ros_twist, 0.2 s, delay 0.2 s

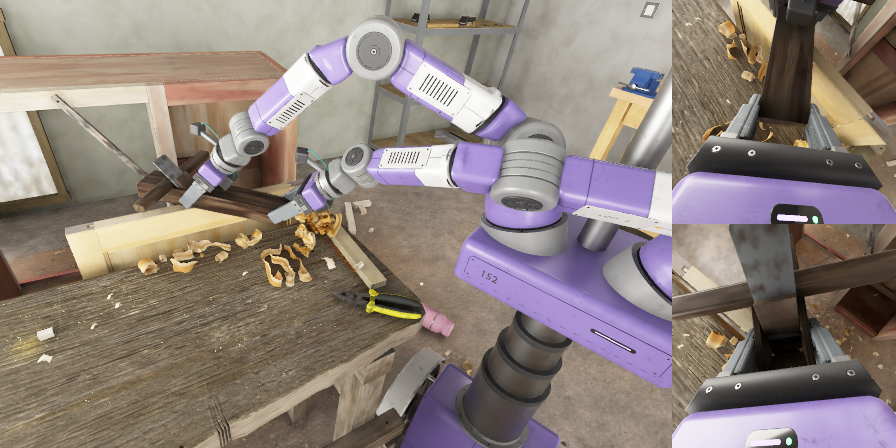R 375 -747 109, 30 -57 -76, -88 -48 1, 66. L 274 -562 112, 37 -69 -62, -88 -48 1, 62. Camera 773 -15 598, -65 -50 -58, -65 75 8

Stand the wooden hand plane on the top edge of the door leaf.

right_twist: {linear: {x: 0.000, y: 0.000, z: 0.000}, angular: {x: 0.00, y: 0.00, z: 0.00}}
right_gripper: {position: 0.094}
left_twist: {linear: {x: 0.000, y: 0.000, z: 0.000}, angular: {x: 0.00, y: 0.00, z: 0.00}}
left_gripper: {position: 0.094}
